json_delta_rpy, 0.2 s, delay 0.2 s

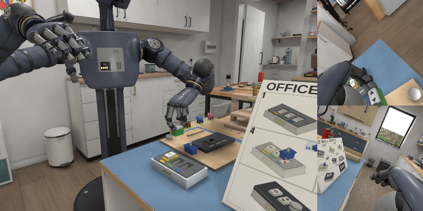R 637 -118 302, 28 42 -86, 86 28 42, 96, tips 15 -12 123, 21 106 124, 4 106 125, -13 107 122, -28 104 102. L 497 179 91, 1 -2 -100, -29 96 -2, 27, tips 15 -24 124, 23 -67 125, 6 -67 125, -10 -41 57, -21 -40 52. Base. Camera 1099 -92 315, -92 31 -23, 32 95 -2

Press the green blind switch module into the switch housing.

{"left": {"position": {"x": 38.2, "y": -15.4, "z": 3.2}, "rotation": {"roll": -1.4, "pitch": 1.2, "yaw": 0.6}, "grip": 0.13, "ring": {"ring_x": 0.0, "ring_y": -1.7, "ring_z": -0.4}, "little": {"little_x": -0.3, "little_y": -0.8, "little_z": -0.9}}}
